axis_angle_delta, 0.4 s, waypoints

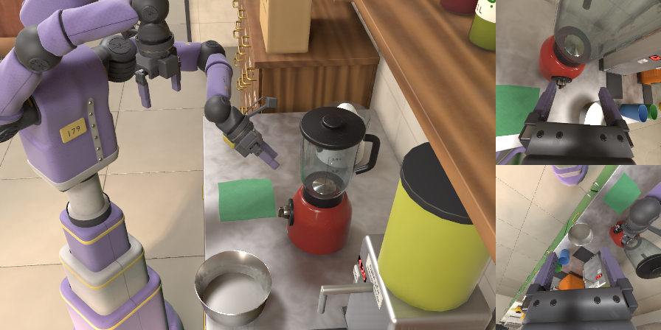R 324 59 1360, 0 0 -100, 0 100 0, 68. L 440 277 1113, 72 29 -63, 61 -70 37, 66. Camera 1006 -475 1921, -49 57 -66, 76 65 0

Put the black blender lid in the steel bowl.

right position: 0.0 0.0 0.0; rotation: 0.65 -0.73 0.19 0.1
left position: 1.8 1.4 14.1; rotation: 0.66 0.70 -0.27 14.3
